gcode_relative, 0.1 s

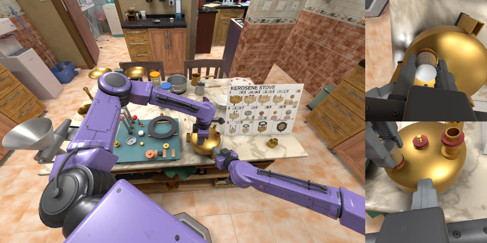R 488 69 94, 54 64 -55, 77 -64 0, 0. L 495 158 111, 0 0 -100, 86 51 0, 31. Base. Head 31 49. Camera 114 40 700, 56 34 -75, 51 -86 0

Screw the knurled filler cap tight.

T2 G91 G1 X0.0 Y0.0 Z0.0 A0.0 B0.0 C0.0 S21.4
